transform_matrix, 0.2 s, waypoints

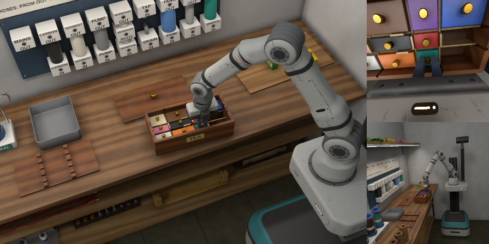R 407 -352 78, 0 0 -100, -100 6 0, 14. Base. Camera 822 657 1463, -20 -59 -78, -93 36 -3
matrix: -0.061 -0.998 0.000 0.407 -0.998 0.061 0.004 -0.352 -0.003 0.000 -1.000 0.078; gripper: 0.014
base: 0.000 0.000 0.000

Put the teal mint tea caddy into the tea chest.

matrix: -0.061 -0.998 0.000 0.407 -0.998 0.061 0.003 -0.352 -0.003 0.000 -1.000 0.076; gripper: 0.007
